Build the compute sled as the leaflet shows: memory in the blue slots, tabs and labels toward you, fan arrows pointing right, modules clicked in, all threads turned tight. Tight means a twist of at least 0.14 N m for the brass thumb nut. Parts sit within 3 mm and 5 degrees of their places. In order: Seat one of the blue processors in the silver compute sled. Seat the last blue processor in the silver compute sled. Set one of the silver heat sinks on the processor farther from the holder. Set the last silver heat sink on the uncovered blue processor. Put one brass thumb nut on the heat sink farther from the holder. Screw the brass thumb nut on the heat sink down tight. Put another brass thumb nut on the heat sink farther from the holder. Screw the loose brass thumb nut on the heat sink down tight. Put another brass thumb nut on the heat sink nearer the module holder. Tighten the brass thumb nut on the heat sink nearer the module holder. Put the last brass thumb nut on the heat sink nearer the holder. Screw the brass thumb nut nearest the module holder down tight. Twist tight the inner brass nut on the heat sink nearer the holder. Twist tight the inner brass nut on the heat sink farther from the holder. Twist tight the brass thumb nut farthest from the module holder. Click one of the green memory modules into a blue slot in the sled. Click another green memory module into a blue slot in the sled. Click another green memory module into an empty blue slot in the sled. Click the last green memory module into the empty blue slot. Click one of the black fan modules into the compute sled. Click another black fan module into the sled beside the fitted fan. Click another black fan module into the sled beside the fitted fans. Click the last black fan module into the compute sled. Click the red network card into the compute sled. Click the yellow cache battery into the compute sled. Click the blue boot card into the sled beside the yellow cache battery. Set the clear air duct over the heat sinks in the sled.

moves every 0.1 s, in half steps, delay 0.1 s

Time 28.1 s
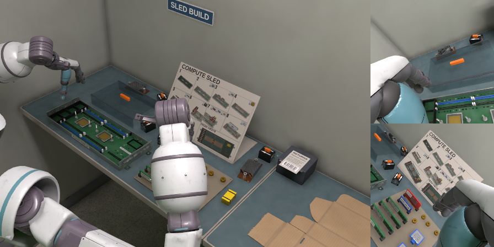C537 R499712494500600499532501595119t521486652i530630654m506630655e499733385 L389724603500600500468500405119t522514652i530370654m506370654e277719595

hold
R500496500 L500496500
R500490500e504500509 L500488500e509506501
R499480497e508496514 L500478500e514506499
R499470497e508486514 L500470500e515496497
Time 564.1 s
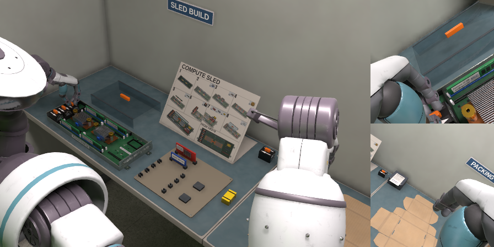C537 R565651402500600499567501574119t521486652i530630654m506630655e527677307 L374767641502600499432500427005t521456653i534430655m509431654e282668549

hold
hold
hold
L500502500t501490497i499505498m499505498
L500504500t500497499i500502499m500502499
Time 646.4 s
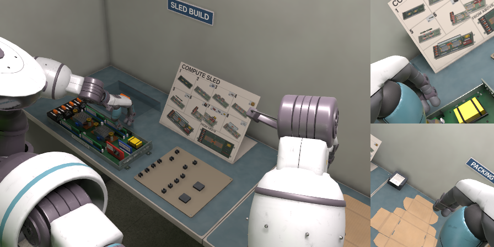C537 R565651402500600499567501574119t521486652i530630654m506630655e527677306 L441758591503600504434505425022t522463653i534421655m509421654e310673566

L488490604
L488490604500502500500e512488507
L488490604e520486509
L487490606501500503500
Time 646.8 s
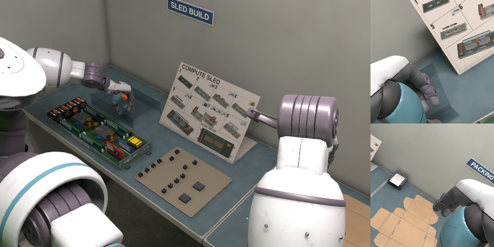C537 R565651402500600499567501574119t521486652i530630654m506630655e527677307 L438755614503600503434504425022t522463653i534421655m509421654e311671566

L487488606
L488496604500500500500
L489496602
L489504595500500500500
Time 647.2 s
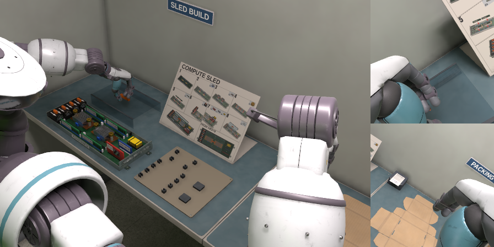C537 R565651402500600499567501574119t521486652i530630654m506630655e527677307 L436753637502600502433503426022t522463653i534421655m509421654e317670569

L489518579e539504513
L494526550502500501500
L498526524
L499518506
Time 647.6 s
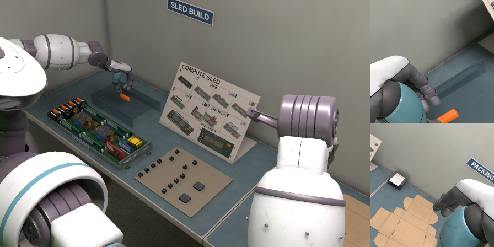C537 R565651402500600499567501574119t521486652i530630654m506630655e527677307 L434757655501600502433502426022t522463653i533421655m509421654e325672571

hold
hold
L500500500
hold
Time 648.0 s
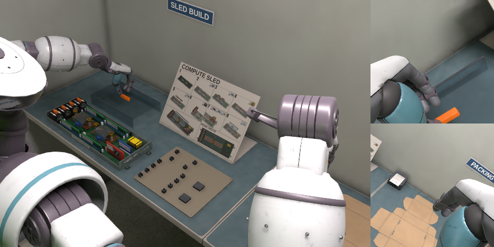C537 R565651402500600499567501574119t521486652i530630654m506630655e527677307 L434758655502600502433503426022t522463653i534421655m509421654e325672571

L505510496
L508518493
L507524492
L505522496
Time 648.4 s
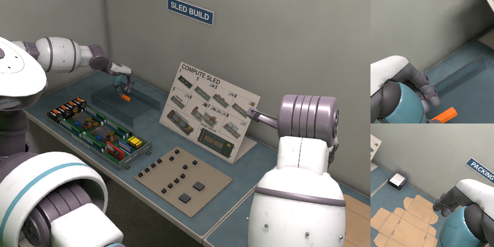C537 R565651402500600499567501574119t521486652i530630654m506630655e527677307 L435760654501600502433503426022t522463653i533421655m509421654e326673572

L502520497
L501516498
L500512500
L500508500
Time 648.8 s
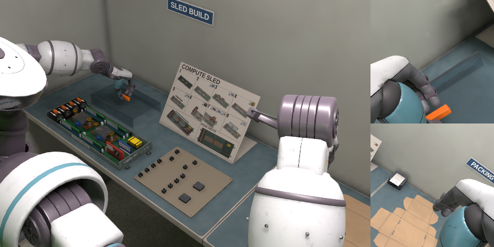C537 R565651402500600499567501574119t521486652i530630654m506630655e527677307 L435764654501600502433503426022t522463653i533421655m509421654e327675572

hold
Lm500500501
Lt500500501
hold
Li500502500m500502500
L500504500t500496500i500505500m500505500
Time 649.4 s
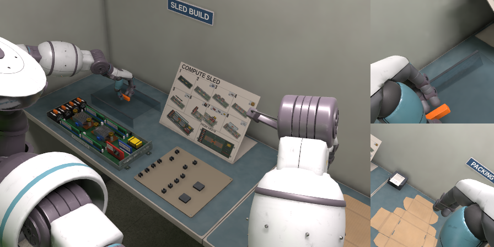C537 R565651402500600499567501574119t521486652i530630654m506630655e527677307 L435765653501600502433503426021t521463653i534421655m509421655e327675572

L500502500t500494500m500506500
Li500505500m500506500
Lt500494500i500505500m500506500
Lt500494500i500505500m500501500
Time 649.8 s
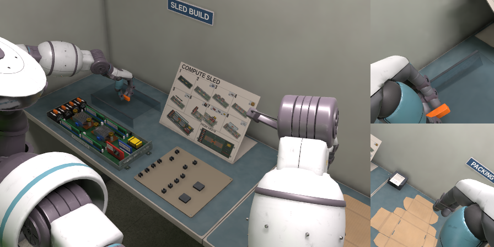C537 R565651402500600499567501574119t521486652i530630654m506630655e527677307 L435765653501600502433503426012t521458654i534426655m509426655e327675572

Lt500498499i500501499m499502499
Lt501487495i499506497m499507496
L499496502t503475490i498511495m499513494
L499486502t504468486i497516494m499517492
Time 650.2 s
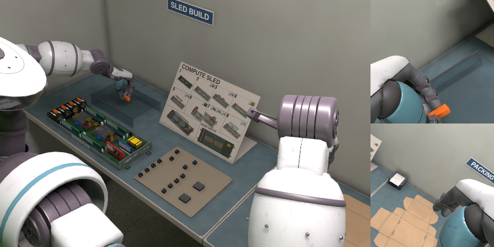C537 R565651402500600499567501574119t521486652i530630654m506630655e527677307 L435765653501600502433503426008t521456653i534428654m509428655e327675572

L500470500t504469487
L501462498
L501464498
L500476500e497486501
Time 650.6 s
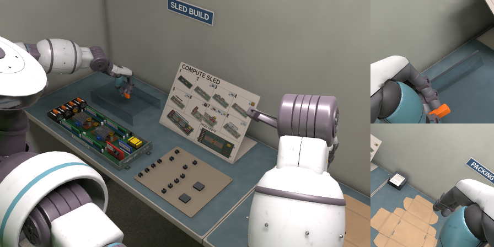C537 R565651402500600499567501574119t521486652i530630654m506630655e527677307 L435759654502600502433503426006t522455653i534429654m511429655e325673571

L500488500
hold
hold
hold
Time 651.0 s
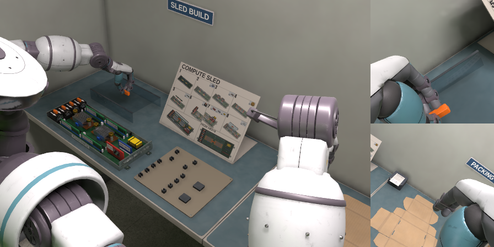C537 R565651402500600499567501574119t521486652i530630654m506630655e527677307 L435757654501600502433503426006t522455653i534429654m511429655e325672572

hold
hold
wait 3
L498486496
L495474493
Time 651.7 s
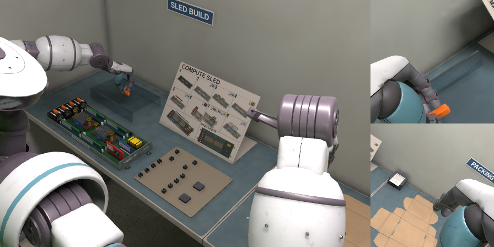C537 R565651402500600499567501574119t521486652i530630654m506630655e527677307 L435757654501600502433503426006t522455653i534429654m511429655e325672572

L489458482
L480452467
L465452449
L454460432e426482471
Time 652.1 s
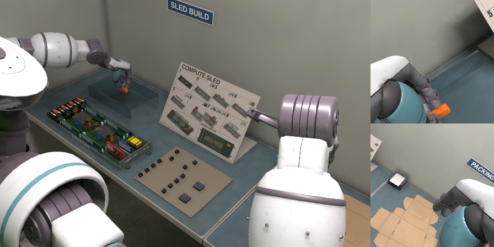C537 R565651402499600499567501574119t521486652i530630654m506630655e527677307 L433750650501600503433503426006t522455653i534429654m511429655e320669570

L447472423e422484467
L447478421e423490462
L446490418e424498460
L449488420e427498458
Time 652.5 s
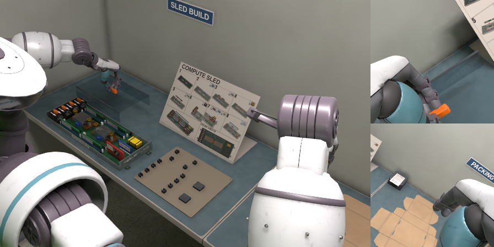C537 R565651402499600499567501574119t521486652i530630654m506630655e527677307 L422743634501600503433503426006t522455653i534429654m511429655e303667563

L448496419e431502455
L447492421
L446512422
L452530431
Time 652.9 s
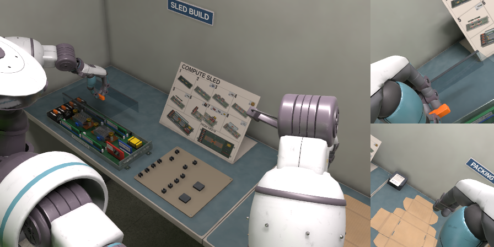C537 R565651402500600499567501574119t521486652i530630654m506630655e527677306 L411741617502600503433504426006t522455653i534429654m511429655e287666553

L474546457
L491560483
L499552497497500501500
L502534501
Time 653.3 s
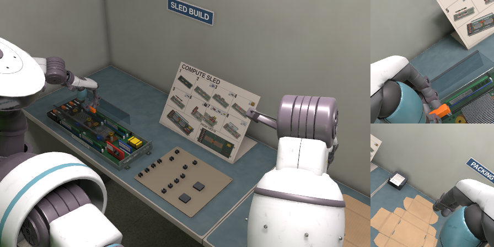C537 R565651402500600499567501574119t521486652i530630654m506630655e527677306 L404753607501600503433503426006t522455653i534429654m511429655e281668548

L500514500
hold
hold
hold
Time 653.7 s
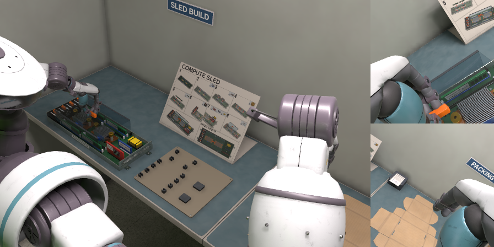C537 R565651402500600499567501574119t521486652i530630654m506630655e527677307 L404756607501600502433503426006t522455653i534429654m511429655e282668548

hold
L502494501495500501500
L503488502489500503500
L503490502489500503500
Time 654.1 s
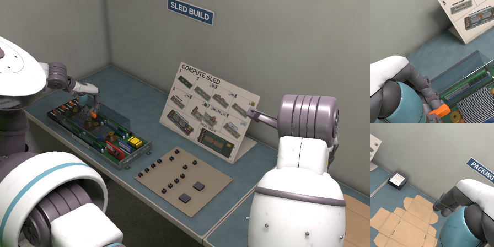C537 R565651402500600499567501574119t521486652i530630654m506630655e527677306 L404756607501600501433501426006t522455653i534429654m511429655e282668549

L500500500
L498508499
L500508500
L499506502
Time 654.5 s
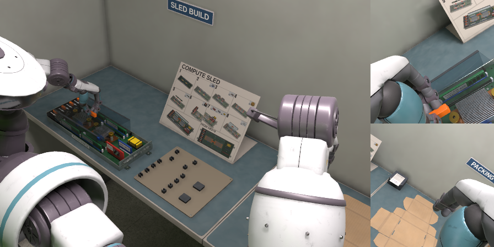C537 R565651402500600499567501574119t521486652i530630654m506630655e527677306 L404755607500600496433497426006t522455653i534429654m511429655e283668550

L496502502
L495500504502500501500
L495500504
L499504502503500502500
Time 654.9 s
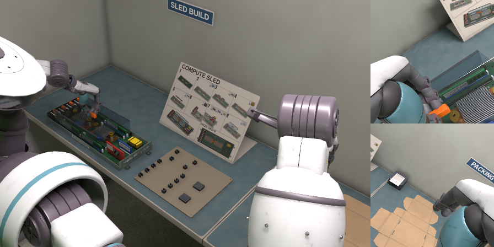C537 R565651402500600499567501574119t521486652i530630654m506630655e527677306 L404757608499600496433497426006t522455653i534429654m511429655e284668550

L503506499504500505500
L507506500504500505500
L508504502502500504500
L505504503
